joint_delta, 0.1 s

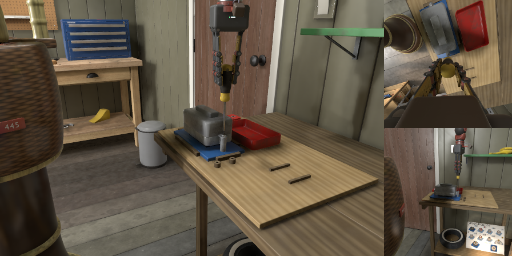R joints -43 33 27 75 1 45 -100, 514 454 248, -1 0 -100, 60 80 -1, 31. Torso joints 396. Base. Camera 956 -169 377, -63 69 -34, 74 67 0

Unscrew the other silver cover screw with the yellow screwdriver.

R499496504504498491215491 B500500500
